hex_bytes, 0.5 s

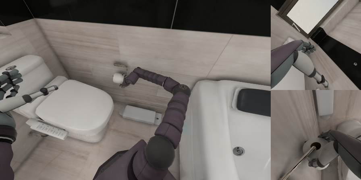R -120 658 790, -49 14 86, -2 98 -17, 90, tips 10 4 142, 20 109 140, 4 110 140, -13 108 136, -30 113 117. L -311 217 243, 27 4 96, 94 20 -27, 114, tips 15 24 137, 21 -109 141, 4 -109 141, -13 -110 136, -28 -111 118. Head -39 46. Camera 1198, 0 73 69, 100 0 0

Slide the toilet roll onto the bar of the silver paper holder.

7FD8008018007FF80000083E5176FD7FD90F73380292074480595571E7FF8B076E8007FF7FF801800800000800800800800800800800800800800800800800800800800800
